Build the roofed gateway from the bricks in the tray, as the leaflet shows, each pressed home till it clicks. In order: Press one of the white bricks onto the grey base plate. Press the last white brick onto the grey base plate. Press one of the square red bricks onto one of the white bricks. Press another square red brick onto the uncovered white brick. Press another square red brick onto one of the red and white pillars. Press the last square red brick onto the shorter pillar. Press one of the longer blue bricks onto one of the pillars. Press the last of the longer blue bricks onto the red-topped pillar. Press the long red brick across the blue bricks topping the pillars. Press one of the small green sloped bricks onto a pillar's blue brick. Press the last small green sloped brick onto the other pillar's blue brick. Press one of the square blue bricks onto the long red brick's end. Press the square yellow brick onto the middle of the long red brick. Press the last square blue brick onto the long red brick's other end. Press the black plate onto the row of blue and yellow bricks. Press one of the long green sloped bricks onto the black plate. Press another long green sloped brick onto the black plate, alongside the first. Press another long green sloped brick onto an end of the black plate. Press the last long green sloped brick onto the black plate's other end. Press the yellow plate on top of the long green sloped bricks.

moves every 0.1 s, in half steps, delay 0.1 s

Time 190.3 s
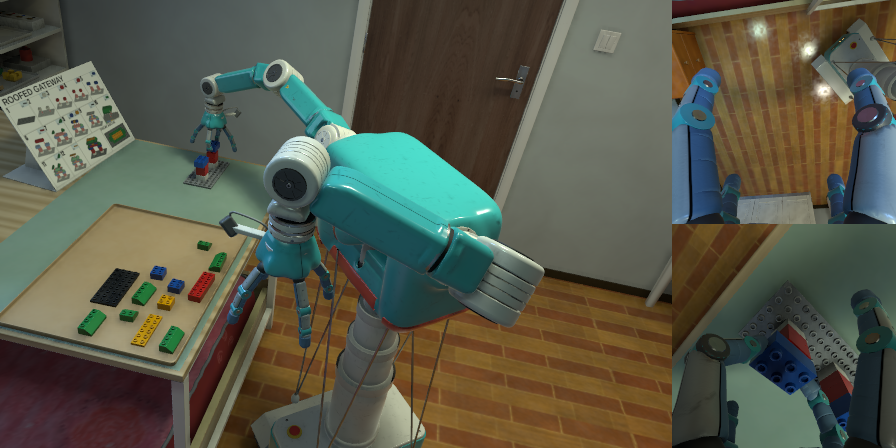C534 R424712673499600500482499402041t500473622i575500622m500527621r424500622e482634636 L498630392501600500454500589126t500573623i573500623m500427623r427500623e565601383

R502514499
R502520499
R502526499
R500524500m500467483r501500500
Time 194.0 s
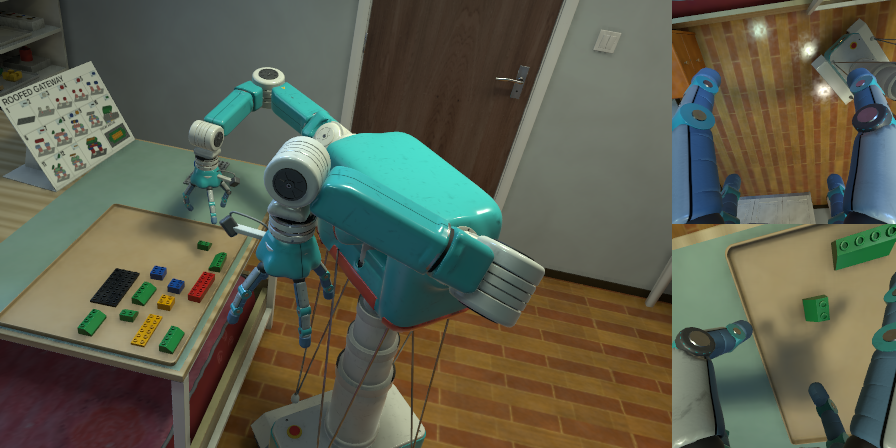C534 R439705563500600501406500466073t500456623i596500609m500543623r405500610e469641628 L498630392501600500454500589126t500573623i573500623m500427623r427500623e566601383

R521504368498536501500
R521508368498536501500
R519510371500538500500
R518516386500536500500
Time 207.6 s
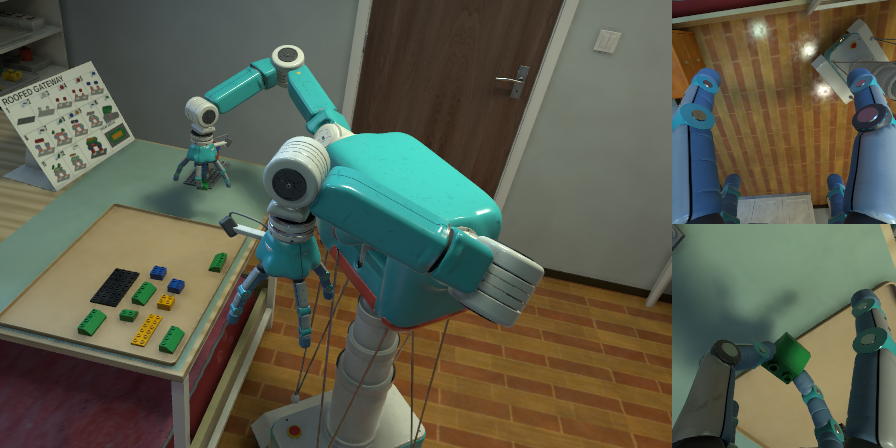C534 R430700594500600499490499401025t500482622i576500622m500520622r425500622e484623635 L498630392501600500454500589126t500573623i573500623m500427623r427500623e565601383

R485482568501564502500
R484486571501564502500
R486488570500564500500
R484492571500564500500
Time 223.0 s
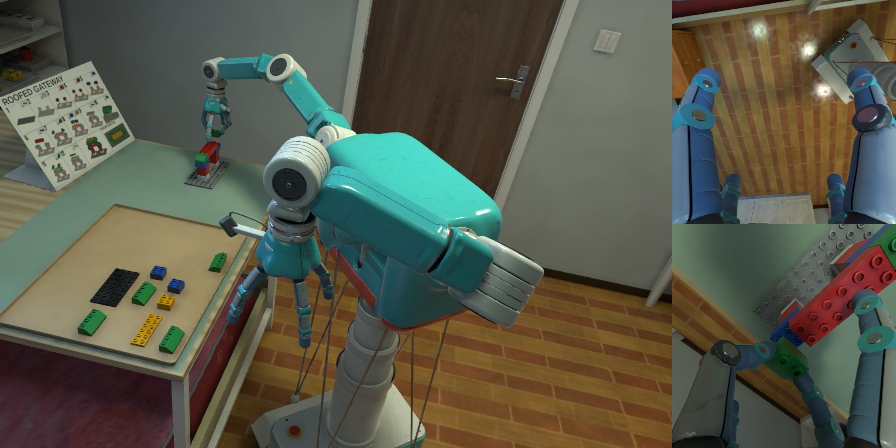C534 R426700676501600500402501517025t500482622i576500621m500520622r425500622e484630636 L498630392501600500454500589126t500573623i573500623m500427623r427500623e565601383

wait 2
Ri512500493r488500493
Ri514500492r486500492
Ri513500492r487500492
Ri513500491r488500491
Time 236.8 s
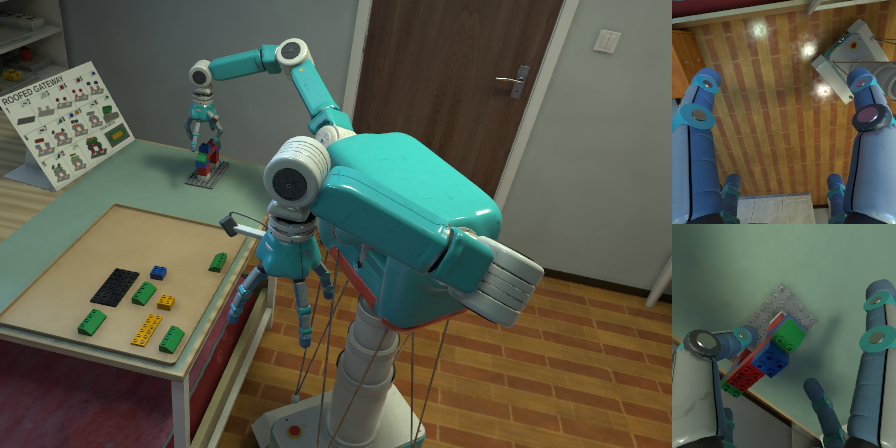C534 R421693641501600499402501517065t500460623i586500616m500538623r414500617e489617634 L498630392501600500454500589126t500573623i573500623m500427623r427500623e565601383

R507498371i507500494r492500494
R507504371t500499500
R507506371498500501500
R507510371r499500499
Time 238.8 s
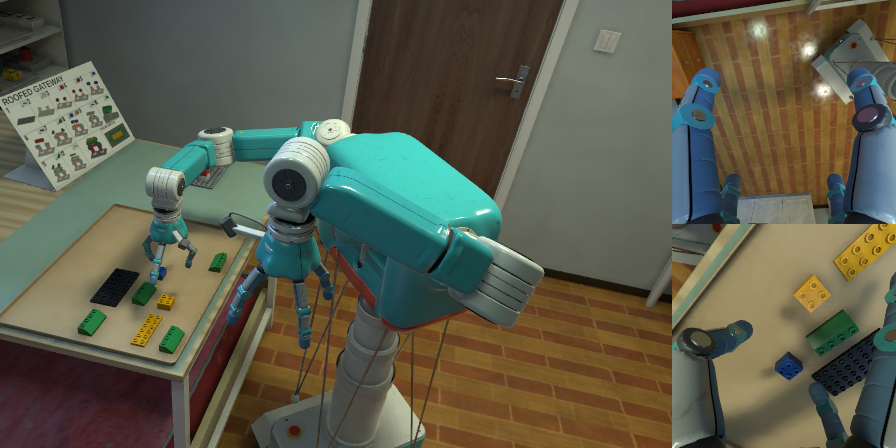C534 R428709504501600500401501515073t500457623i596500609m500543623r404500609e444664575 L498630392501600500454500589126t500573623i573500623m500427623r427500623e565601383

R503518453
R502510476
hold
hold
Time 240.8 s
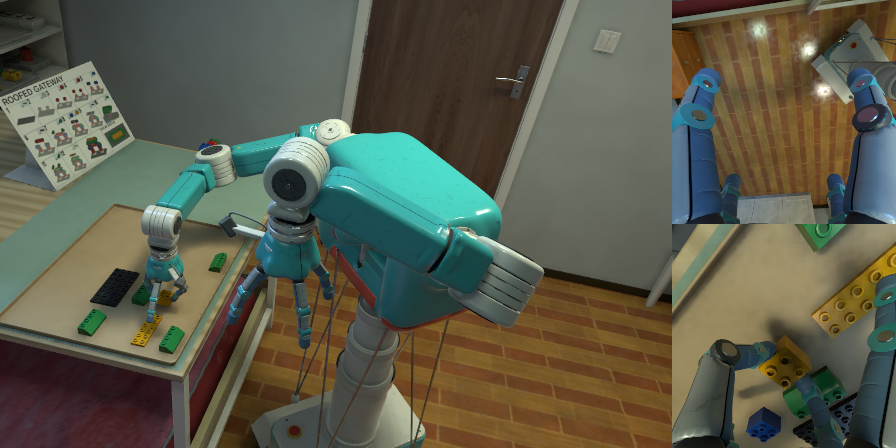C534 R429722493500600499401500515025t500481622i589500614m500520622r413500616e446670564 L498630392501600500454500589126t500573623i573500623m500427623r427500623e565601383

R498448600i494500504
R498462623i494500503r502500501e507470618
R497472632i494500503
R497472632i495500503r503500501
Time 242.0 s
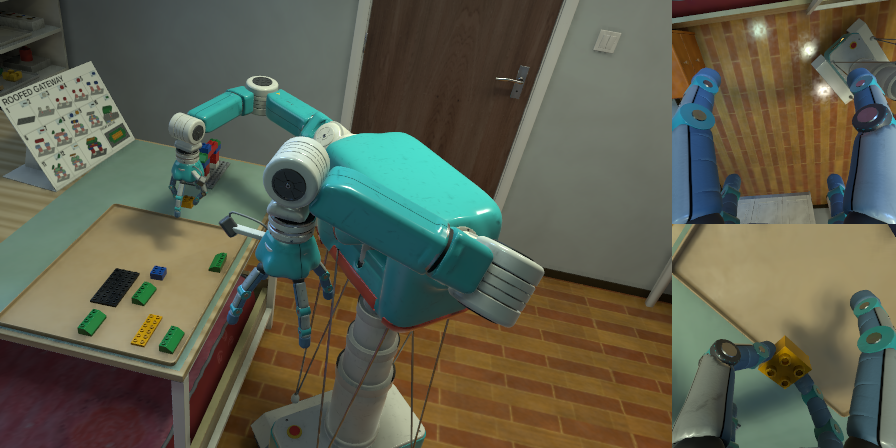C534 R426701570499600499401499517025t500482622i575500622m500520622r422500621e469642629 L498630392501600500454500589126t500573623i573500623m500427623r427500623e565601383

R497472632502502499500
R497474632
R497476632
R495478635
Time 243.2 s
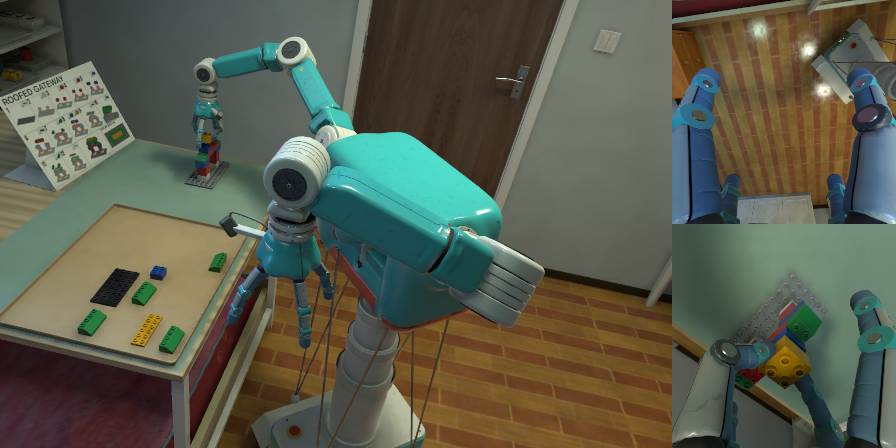C534 R423693653500600499402500517025t500482622i575500622m500520622r423500621e489617635 L498630392501600500454500589126t500573623i573500623m500427623r427500623e565601383

R500524530
R501532508
R503524501
R502512499
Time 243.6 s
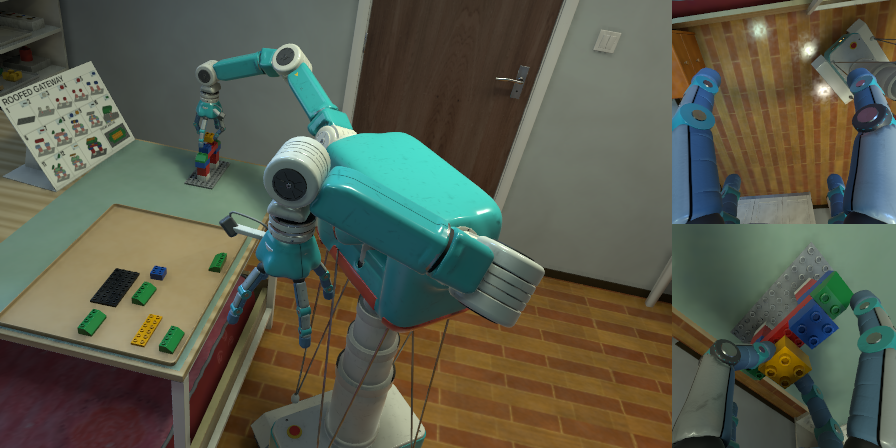C534 R423699661499600500402499517025t500482622i575500622m500520622r423500621e487622636 L498630392501600500454500589126t500573623i573500623m500427623r427500623e565601383

hold
hold
hold
R501502497498500501500
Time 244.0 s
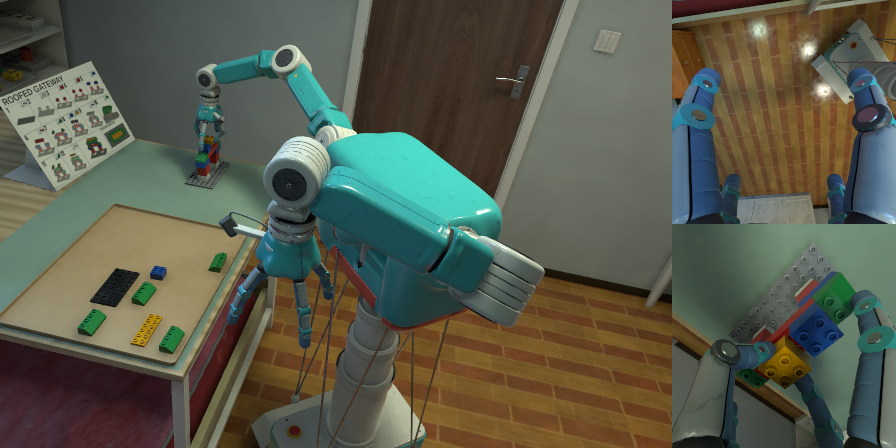C534 R423701661499600500402499517025t500482622i575500622m500520622r423500621e487623636 L498630392501600500454500589126t500573623i573500623m500427623r427500623e565601383

R500506494496500499500
R500506494
R499502496
R500502500
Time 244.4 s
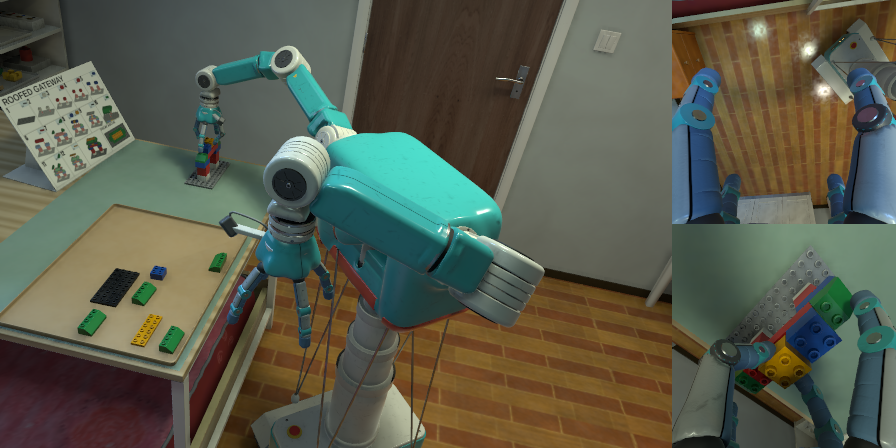C534 R422702660500600498402500517025t500482622i575500622m500520622r423500621e486623636 L498630392501600500454500589126t500573623i573500623m500427623r427500623e565601383

R500504500
R503510501
R503514501
R502518499500498500500
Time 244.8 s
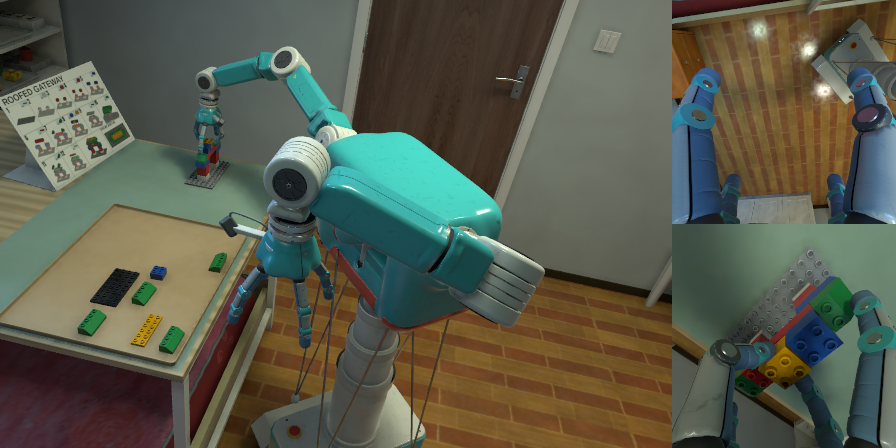C534 R422703660499600499402499518025t500482622i575500622m500520622r423500621e486624636 L498630392501600500454500589126t500573623i573500623m500427623r427500623e565601383

R502522499
R503518501
hold
hold
R502512499t500516492m500474486r501500500
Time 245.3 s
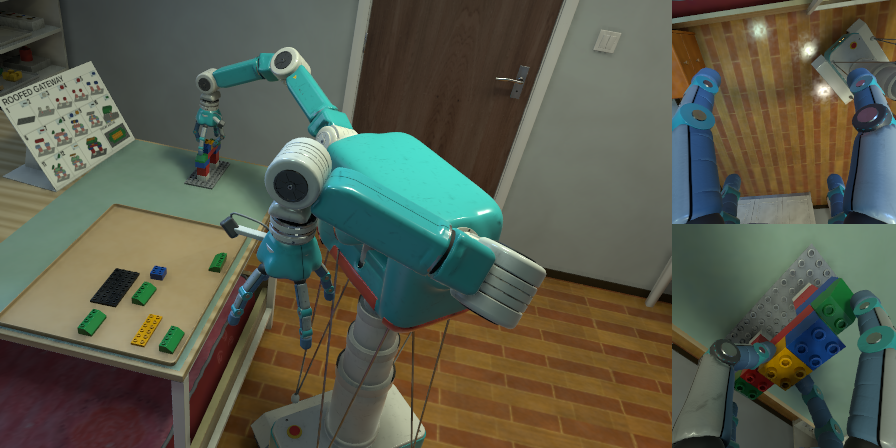C534 R422704660498600499401499517025t500482622i575500622m500520622r423500621e486624636 L499630392501600500454500589126t500573623i573500623m500427623r427500623e565601383

R502506499t500506498m500490497r501500500
R503502501t500499500m500501500r499500500
R503496501t500498500m500502500r499500500
R502478499t500497500m500503500
R501456496t500496500m500503500
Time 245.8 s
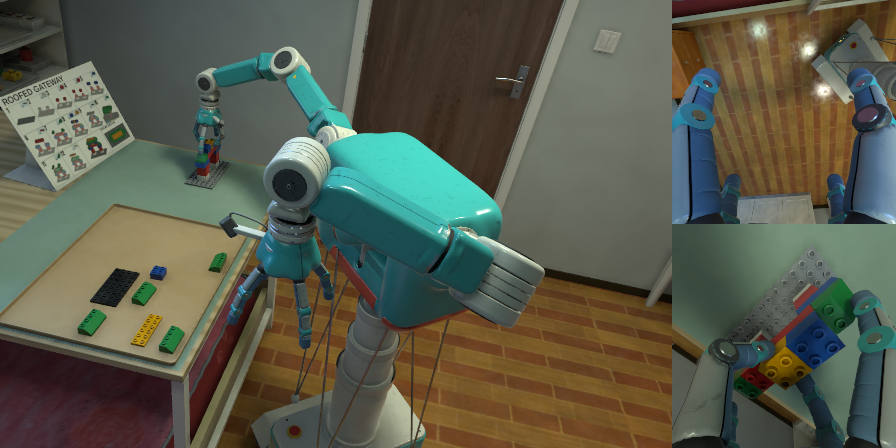C534 R422704660499600499401499517029t500480622i575500622m500523623r422500621e486624636 L498630392501600500454500589126t500573623i573500623m500427623r427500623e565601383

R499444471500492500500t500487500i509500495m500512500r491500495
R499444441500482500500t500479501i512500494m500519500r490500494
R497462404500470500500i515500491m500517500r491500494
R496484377500460500500i511500493r490500492
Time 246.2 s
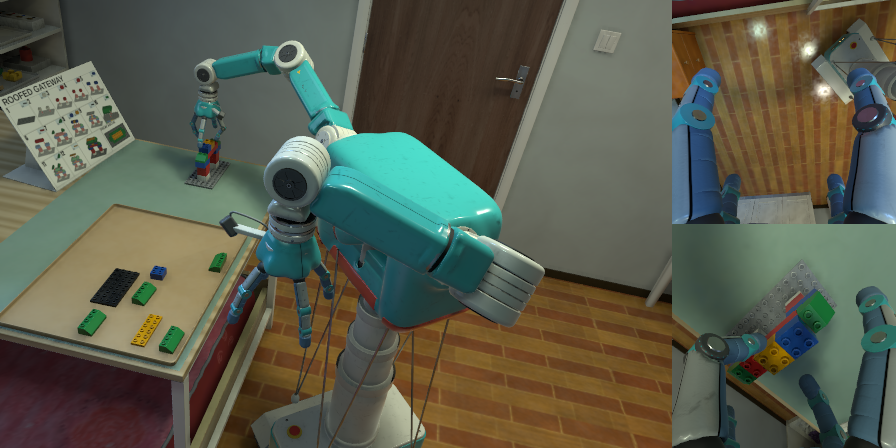C534 R422694653499600499401499510052t500467623i581500619m500532623r415500618e489618635 L498630392501600500454500589126t500573623i573500623m500427623r427500623e565601383

R495498362499456498500t500496500i508500494r490500492
R495500360499456498500i505500496
R495506362498458501500i504500497r494500495
R494510365498458501500
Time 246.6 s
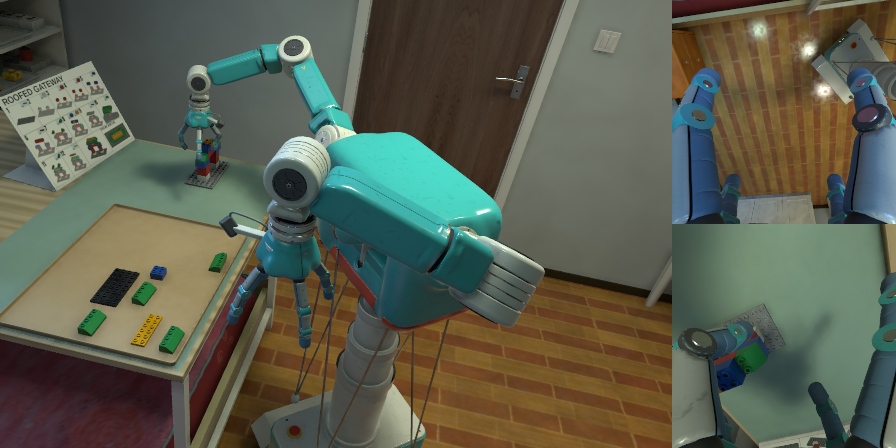C534 R421692625500600499402500479072t500457623i592500611m500543623r408500612e489616634 L498630392501600500454500589126t500573623i573500623m500427623r427500623e565601383

R495516362500456500500i502500499r497500497
R495520362500456500500i502500499
R494522365497458499500e432582481
R496522364497458499500r497500497e424582464
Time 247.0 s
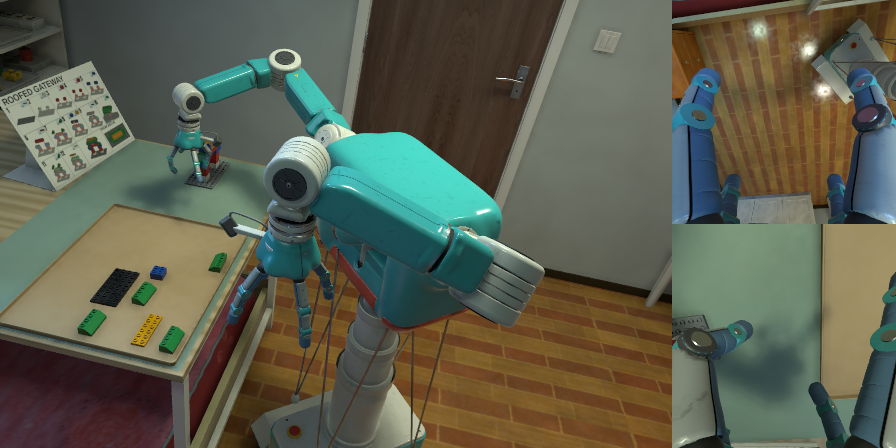C534 R420696596500600500414500449073t500457623i596500609m500543623r406500611e480628634 L498630392501600500454500589126t500573623i573500623m500427623r427500623e565601383

R496522364500456500500
R496524364500456500500
R495522367500458500500
R496522364500458500500
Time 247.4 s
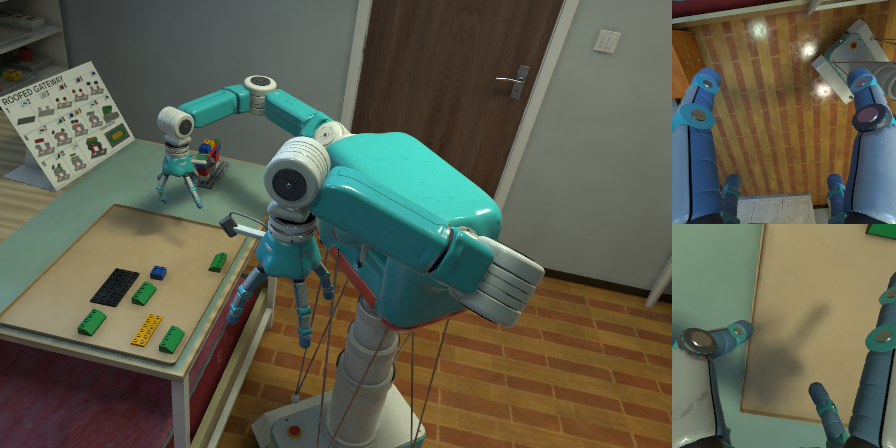C534 R419701567501600499434500425073t500457623i596500609m500543623r406500611e464646624 L498630392501600500454500589126t500573623i573500623m500427623r427500623e566601383

R496522364498456501500
R497524368498456501500
R499528384501458502500
R498528401501458502500
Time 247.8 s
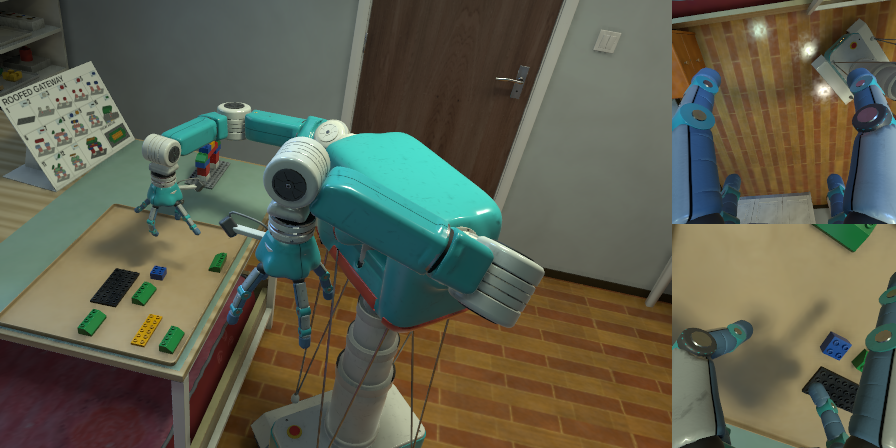C534 R418706537501600500462500408073t500457623i596500609m500543623r406500611e450658602 L498630392501600500454500589126t500573623i573500623m500427623r427500623e566601383

R498524427498466501500
R499520448498476501500
R502512474500488500500
hold
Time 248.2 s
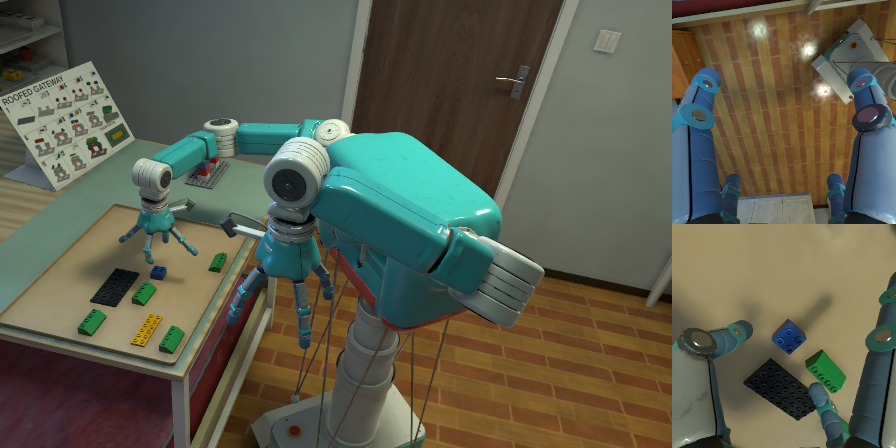C534 R417712520501600500486500401073t500457623i596500609m500543623r406500611e446663587 L498630392501600500454500589126t500573623i573500623m500427623r427500623e565601383

hold
hold
R501528502499502503500t500508500m500492500r497500497e504510505
R501558502t500512500m500488500e506522504
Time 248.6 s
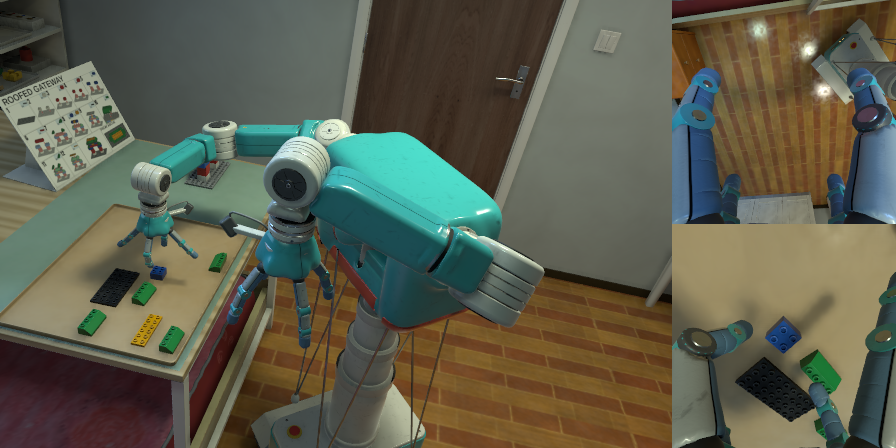C534 R417713519501600500488500401073t500457623i596500609m500543623r406500611e446663586 L498630392501600500454500589126t500573623i573500623m500427623r427500623e565601383

R503564501499502503500t500512500m500488500
R502546499t500512500m500488500
R502528499t500512500m500488500
R501514502t500512500m500488500r497500497
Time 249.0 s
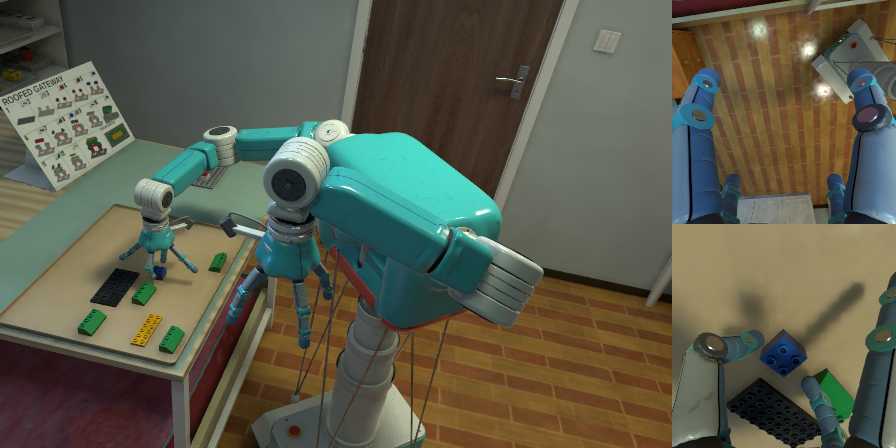C534 R417725519500600500486500401047t500470623i596500609m500531623r407500611e447668586 L498630392501600500454500589126t500573623i573500623m500427623r427500623e565601383

R501504502m500488500
Rt500507497i499500500m500491496r498500498
Rt500515492i498500502m500479489r499500500
Rt500523486i496500504m500469479r502500502
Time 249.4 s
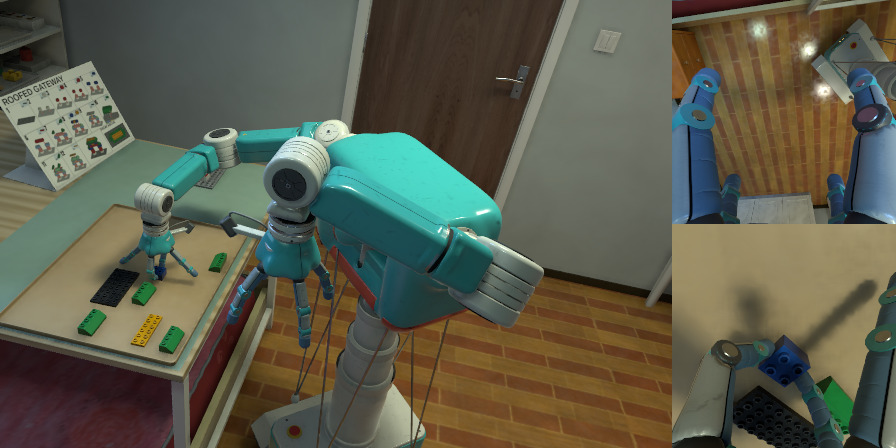C534 R417727519499600499486499401028t500480624i595500610m500521624r407500611e447669586 L498630392501600500454500589126t500573623i573500623m500427623r427500623e565601383

R503494501t500523486i495500504m500469479r504500503
R502472499t500523486i494500504m500468479r505500504
R500446506i495500504r505500504
R501432534500508500500i494500504r505500504
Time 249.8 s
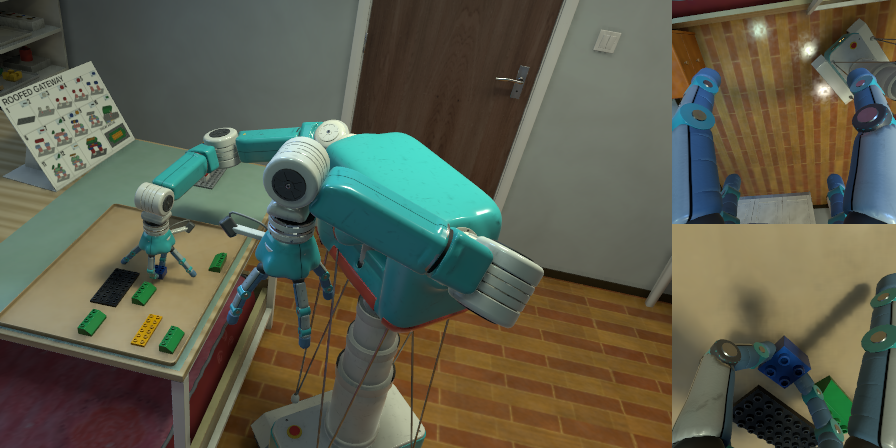C534 R417725519500600500486500401025t500482622i589500614m500520622r410500614e447668586 L498630392501600500454500589126t500573623i573500623m500427623r427500623e565601383

R506434566500516500500i494500504
R506446597500528500500i497500502
R507460620500536500500i498500501
R507468626500538500500
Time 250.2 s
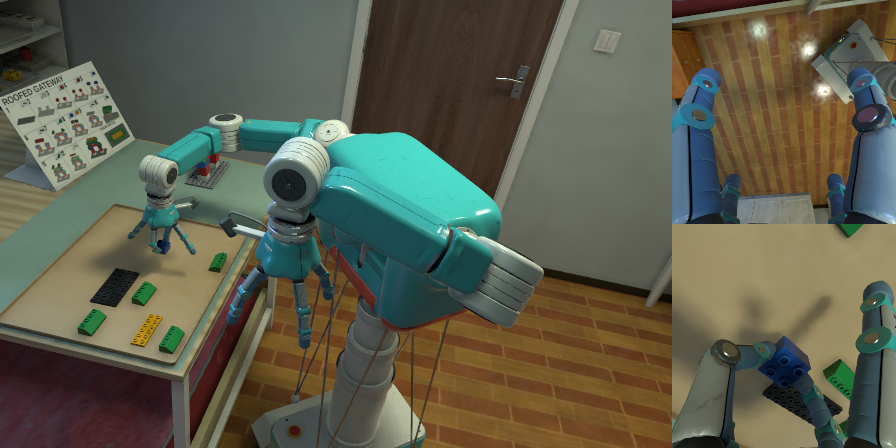C534 R418712532499600500475499403025t500482622i583500619m500520622r415500617e449661598 L498630392501600500454500589126t500573623i573500623m500427623r427500623e565601383

R508470628500538500500
R508472628501538497500i498500501
R507470631501540497500e564430582
R506470629500540500500i497500501
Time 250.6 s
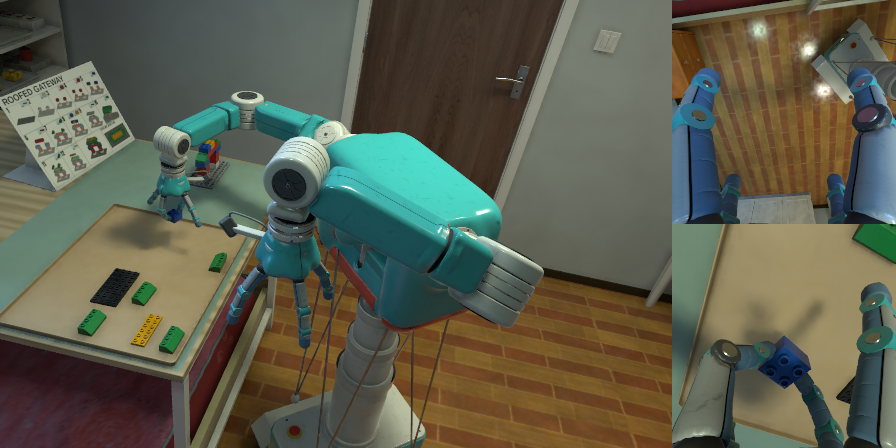C534 R419706560499600500448499414025t500482622i582500619m500520622r415500618e460651620 L498630392501600500454500589126t500573623i573500623m500427623r427500623e565601383

R508470628500540500500
R507470626502538499500i497500501
R506470629502538499500i496500502
R506470629500538500500
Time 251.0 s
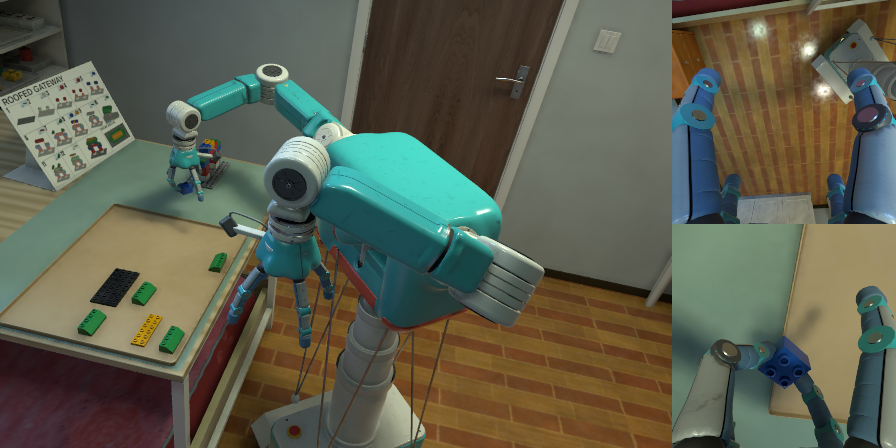C534 R420701587500600500426500433025t500482622i578500620m500520622r415500618e476634632 L498630392501600500454500589126t500573623i573500623m500427623r427500623e565601383

R509470630500540500500
R509472630500540500500
R506476629502538499500
R507482631502538499500
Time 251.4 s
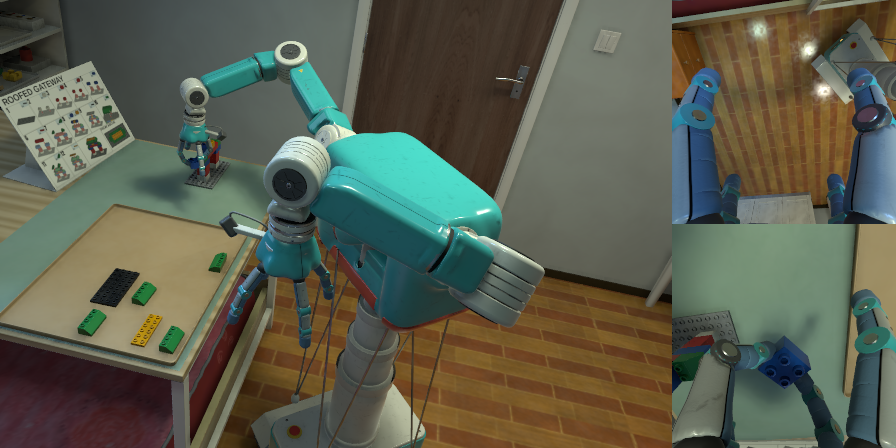C534 R422695615500600500409500458025t500482622i575500622m500520622r415500618e488618634 L498630392501600500454500589126t500573623i573500623m500427623r427500623e565601383

R507486631500538500500
R507490633500540500500
R508496628502540499500
R508504618502538499500
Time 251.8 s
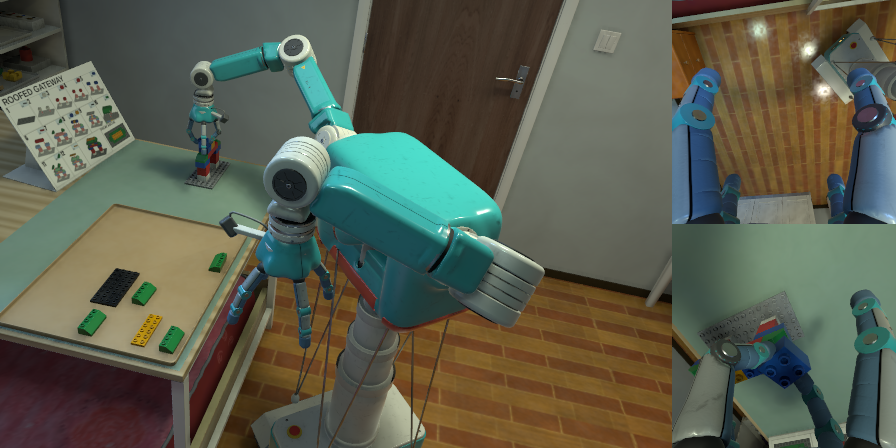C534 R423692643500600500401500486025t500482622i575500622m500520622r415500618e490615634 L498630392501600500454500589126t500573623i573500623m500427623r427500623e565601383

R506508604503536501500
R504512579503530501500
R504512556502522499500
R504506530500512500500
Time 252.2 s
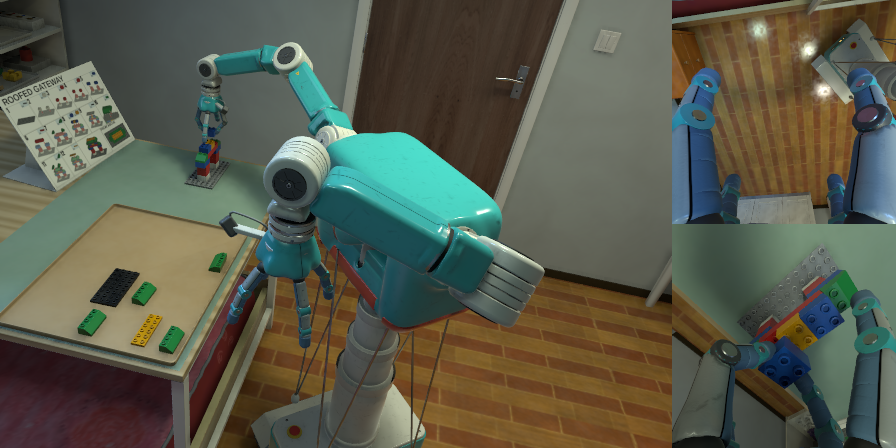C534 R424694665500600500401500512025t500482622i575500622m500520622r415500618e487621636 L498630392501600500454500589126t500573623i573500623m500427623r427500623e565601383

hold
hold
R500498500
hold
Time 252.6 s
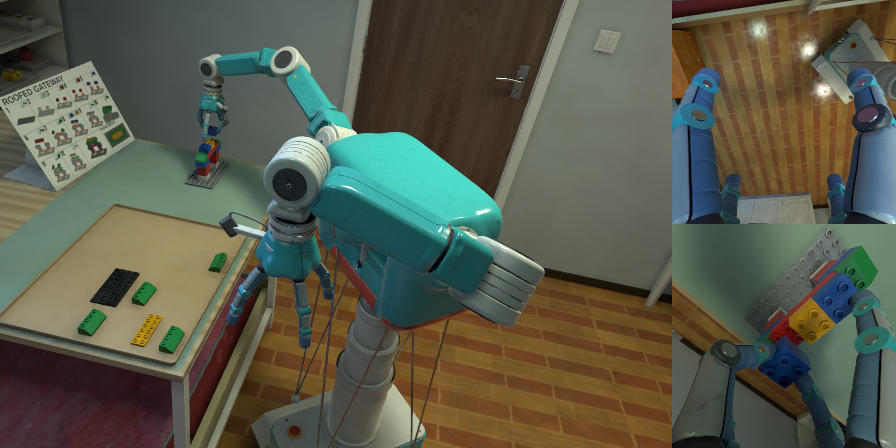C534 R424695669500600500401500517025t500482622i575500622m500520622r415500618e486624636 L498630392501600500454500589126t500573623i573500623m500427623r427500623e565601383

Rt500522487i507500496r495500496
Ri513500493
Ri513500492r495500496
Ri513500491r493500494
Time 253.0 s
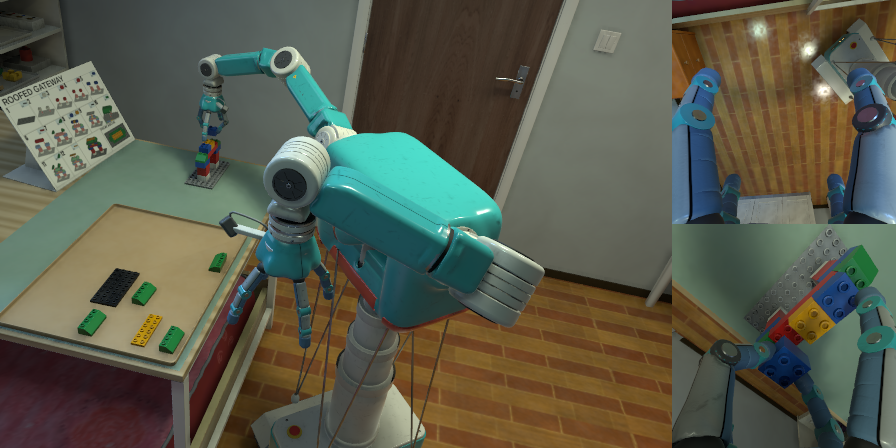C534 R424695669500600500401500517025t500482622i581500619m500520622r413500616e486624636 L498630392501600500454500589126t500573623i573500623m500427623r427500623e565601383

Ri510500493r492500493
Ri510500492r492500493
hold
hold
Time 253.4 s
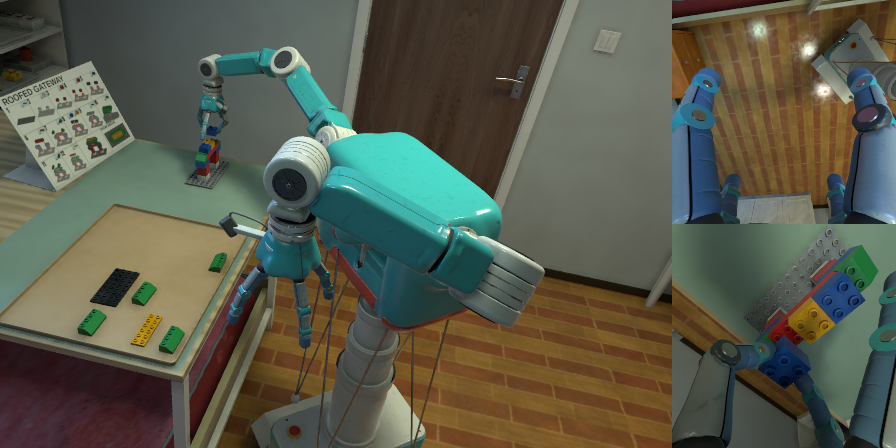C534 R424695669500600500401500517025t500482622i595500610m500520622r405500609e486624636 L498630392501600500454500589126t500573623i573500623m500427623r427500623e565601383

hold
hold
R502514499498502501500
R503530497496504501500
R503530497
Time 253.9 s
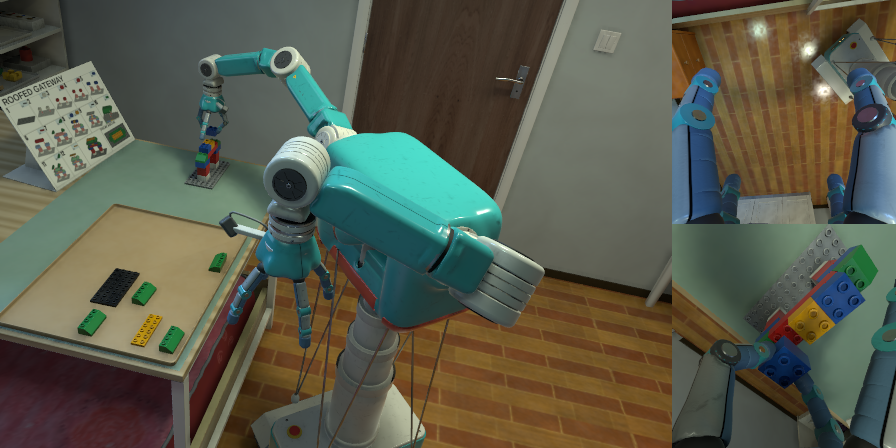C534 R424696669500600500402500518025t500482622i598500607m500520622r402500607e486624636 L498630392501600500454500589126t500573623i573500623m500427623r427500623e565601383

R502516499
hold
R500500500
hold
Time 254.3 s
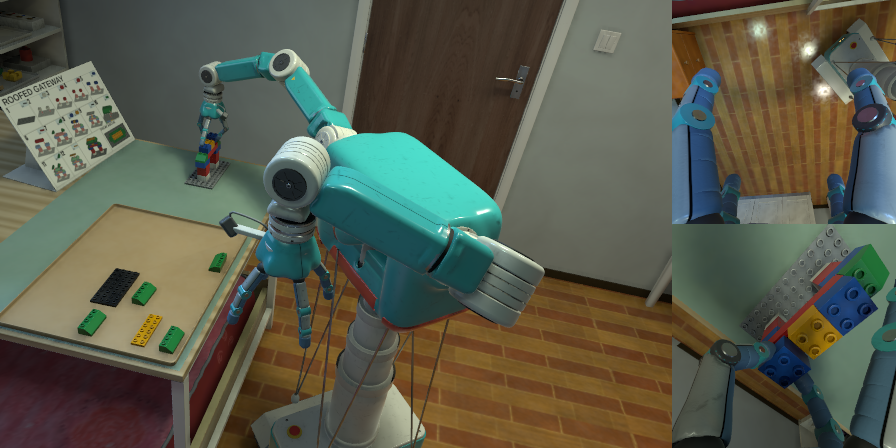C534 R424701668500600499402500519025t500482622i598500607m500520622r402500607e485626636 L498630392501600500454500589126t500573623i573500623m500427623r427500623e565601383

hold
R499498498499498498500
R498502494
hold
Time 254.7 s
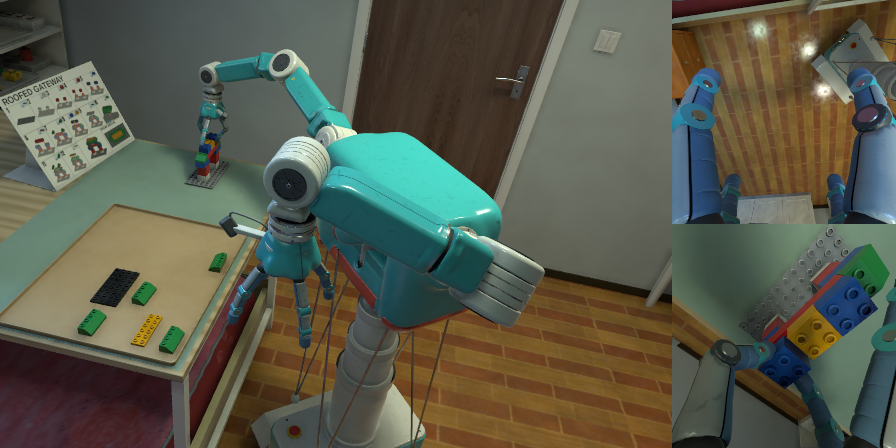C534 R424701668500600499402501518025t500482622i598500607m500520622r402500607e485626636 L498630392501600500454500589126t500573623i573500623m500427623r427500623e565601383

R502502499
R503502501
R502504499
R500508500
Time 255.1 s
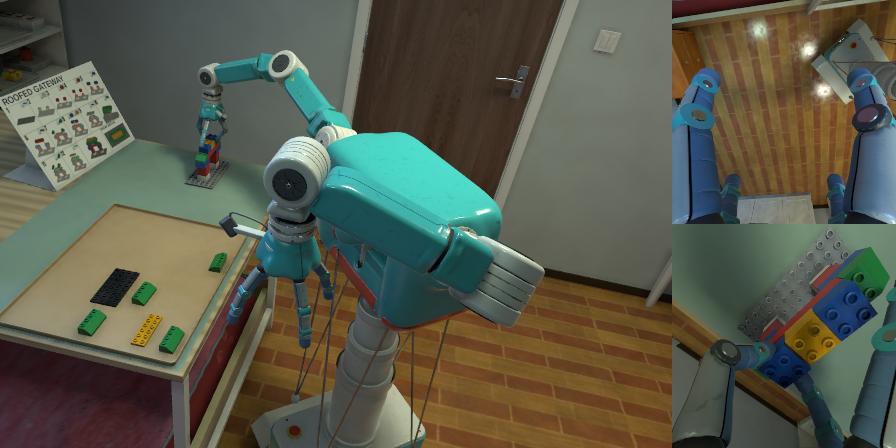C534 R424702667501600499402501518025t500482622i598500607m500520622r402500607e485627636 L498630392501600500454500589126t500573623i573500623m500427623r427500623e565601383

R502514499
R502520499
R500522500
R501510502
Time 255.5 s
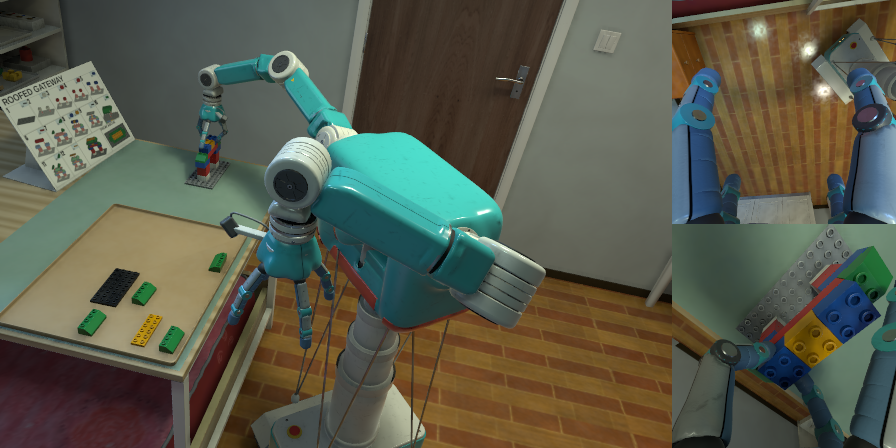C534 R424704667500600499402500518025t500482622i598500607m500520622r402500607e484627636 L499630392501600500454500589126t500573623i573500623m500427623r427500623e565601383

R502500499
R500500500
hold
hold
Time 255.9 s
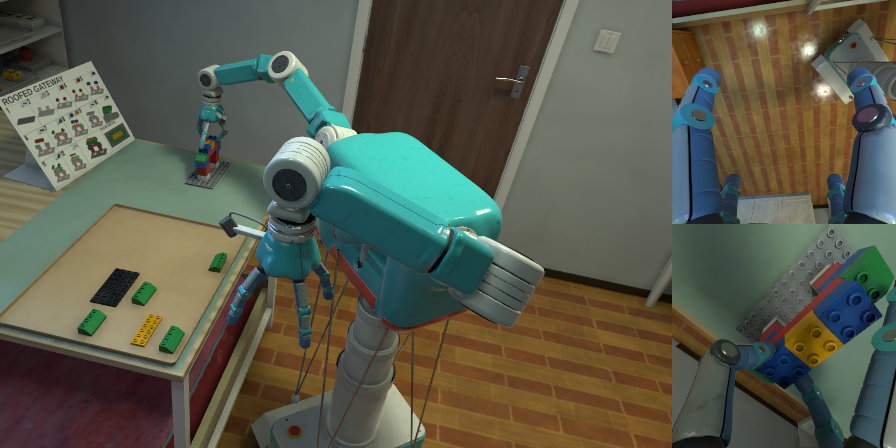C534 R424704667501600499402501518025t500481622i598500607m500520622r402500607e484627636 L498630392501600500454500589126t500573623i573500623m500427623r427500623e565601383

Rt500516492i501500499m500476487
Rt500503500i500500499m500488497
Rt500476507i499500501m500520507r501500501
Rt500455503i498500502m500539505r502500502
Rt500454499m500545501
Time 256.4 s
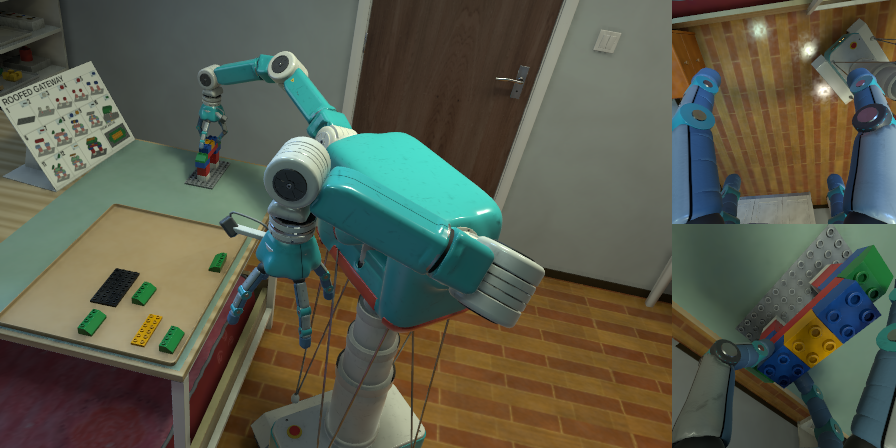C534 R424704667500600499402501518031t500477625i598500607m500521624r402500607e484628636 L498630392501600500454500589126t500573623i573500623m500427623r427500623e565601383

Rt500469495m500535496
Rt500485496m500522495
hold
Rt500497499m500506498
